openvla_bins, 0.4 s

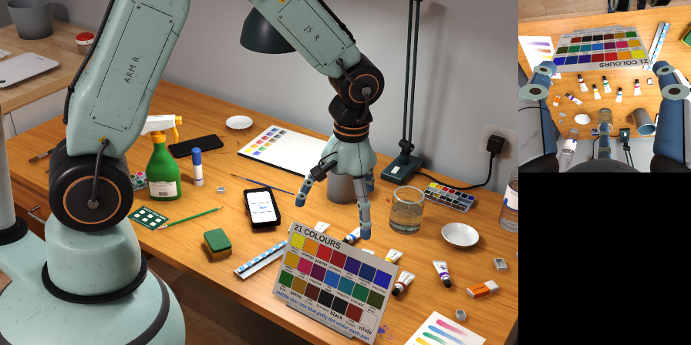R 157 60 1078, 1 83 55, -32 -52 79, 142, tips 0 -82 147, 71 41 147, -71 41 147. Base. Camera 1615, -1 -83 -56

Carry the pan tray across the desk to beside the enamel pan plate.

128 128 128 128 128 128 255 128 128 128 128 128 128 128 128 128 151 74 133
